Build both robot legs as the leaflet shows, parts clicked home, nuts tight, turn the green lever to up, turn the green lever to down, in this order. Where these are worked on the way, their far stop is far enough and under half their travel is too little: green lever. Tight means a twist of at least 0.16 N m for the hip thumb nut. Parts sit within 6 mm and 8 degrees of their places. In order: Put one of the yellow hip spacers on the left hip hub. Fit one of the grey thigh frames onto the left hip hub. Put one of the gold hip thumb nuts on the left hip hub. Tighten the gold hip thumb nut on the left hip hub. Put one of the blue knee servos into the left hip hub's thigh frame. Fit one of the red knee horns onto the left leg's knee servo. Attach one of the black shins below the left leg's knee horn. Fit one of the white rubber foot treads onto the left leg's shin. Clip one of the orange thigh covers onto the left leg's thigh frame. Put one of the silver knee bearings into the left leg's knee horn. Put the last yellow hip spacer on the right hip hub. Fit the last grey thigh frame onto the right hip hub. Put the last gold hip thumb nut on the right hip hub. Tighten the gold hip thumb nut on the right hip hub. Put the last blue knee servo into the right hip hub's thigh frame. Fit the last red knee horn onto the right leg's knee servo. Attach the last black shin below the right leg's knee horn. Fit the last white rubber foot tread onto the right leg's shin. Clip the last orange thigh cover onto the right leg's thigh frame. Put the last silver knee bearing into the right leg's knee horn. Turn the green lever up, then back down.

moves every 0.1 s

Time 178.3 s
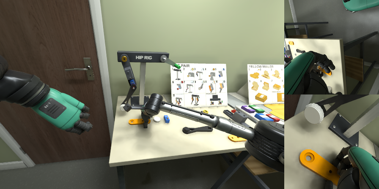C529 R507605361500600500488500599020t517522607i517570608m506543574r490540566l479539560e587557297 L449563321490571570419454535053t515487624i524419626m507420625r490459566l479461560e379525239

R500500500t499498500i500499500
R500501500t500504498i501495498m500500498r500500498l500500499
Rt501510497i502491496m500500497r500500497l500500497
Rt501513496i502488495m500500497
Rm500500497r500500497l501500497
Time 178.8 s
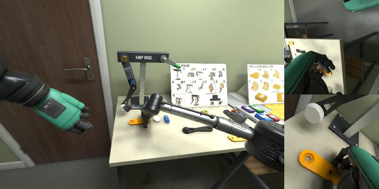C529 R507605361500600500488500599018t517523606i517568607m506544571r490540563l479539557e587557297 L449563321490571570419454535053t515487624i524419626m507420625r490459566l479461560e379525239

Rt501514496i502486495m500500497r500500497
Rm500500497l501501498
Rm500500497r500500497l500500498
Ri503486494m500500497l500500498
hold
